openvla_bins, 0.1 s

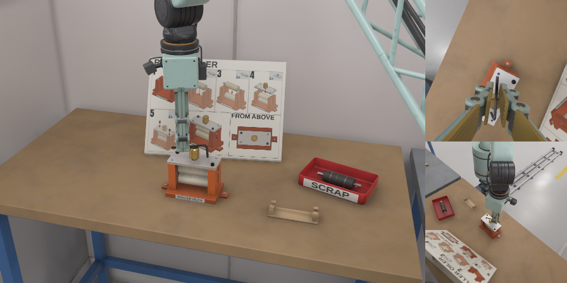R -76 -1 1226, 0 89 46, -7 -46 89, 13. Camera 721, 0 -89 -46

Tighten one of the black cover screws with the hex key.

128 129 129 128 128 128 19
